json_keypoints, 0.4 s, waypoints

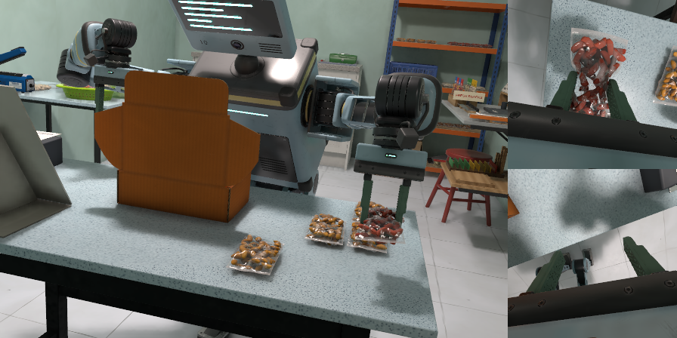R 438 -269 153, 9 0 -100, 0 -100 0, 86. L 715 490 103, 27 3 -96, 12 -99 0, 43. Base. Camera 1518 572 382, -90 -35 -26, -39 92 8
{"right": {"points": [427.0, -269.1, 272.3, 437.5, -216.2, 152.6, 437.8, -322.6, 152.9]}, "left": {"points": [682.5, 485.7, 218.7, 719.0, 458.1, 103.4, 711.5, 521.0, 103.3]}, "base": [0.0, 0.0, 0.000]}

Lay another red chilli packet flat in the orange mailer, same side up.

{"right": {"points": [425.7, -268.9, 272.9, 436.4, -216.0, 153.2, 436.6, -322.3, 153.5]}, "left": {"points": [626.1, 440.1, 238.8, 662.2, 412.8, 123.3, 654.6, 475.3, 123.3]}, "base": [-0.1, -0.1, 0.000]}
